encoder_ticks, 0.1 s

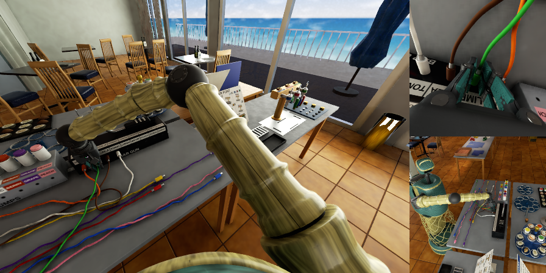R joints 111 -14 61 77 -75 -56 62, 721 385 870, 26 12 -96, -41 91 0, 16. Torso joints 567. Base. Camera 133 -20 1428, 76 -17 -62, -22 -97 0
3316,1890,2744,2921,1196,1413,2751,16,567,0,0,2048

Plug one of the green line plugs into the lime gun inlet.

3311,1888,2743,2908,1195,1416,2742,0,567,0,0,2048
